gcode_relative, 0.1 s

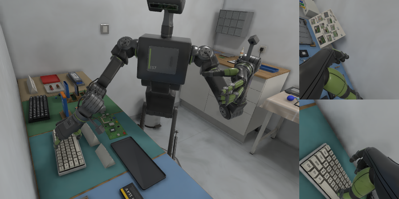R 548 -318 99, -32 -28 -91, 76 -65 -7, 50, tips 15 4 125, 15 95 125, 6 44 74, -10 40 66, -22 39 59. L 524 201 433, 33 -93 -17, -92 -35 14, 96, tips 15 12 123, 21 -106 124, 4 -106 125, -13 -107 122, -28 -104 102. Base. Camera 1076 79 633, -88 -12 -46, -17 98 8

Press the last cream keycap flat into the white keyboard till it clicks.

T1 G91 G1 X-15.1 Y-11.2 Z10.7 A-0.6 B-1.1 C4.9 S47.4
